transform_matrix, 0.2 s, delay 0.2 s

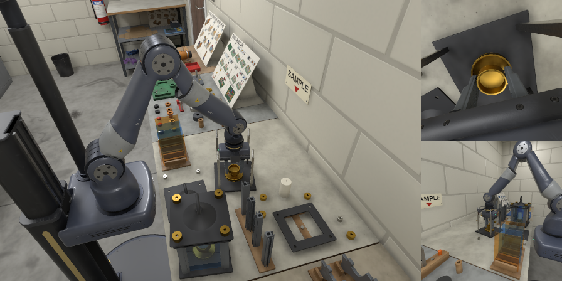R 490 32 892, 0 -1 -100, 97 -23 0, 45. Base. Camera 257 -685 1652, 16 76 -63, 97 -24 -5
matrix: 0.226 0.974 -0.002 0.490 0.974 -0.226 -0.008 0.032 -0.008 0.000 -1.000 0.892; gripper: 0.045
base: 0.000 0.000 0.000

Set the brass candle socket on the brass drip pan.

matrix: 0.226 0.974 -0.002 0.490 0.974 -0.226 -0.008 0.031 -0.008 0.000 -1.000 0.891; gripper: 0.060
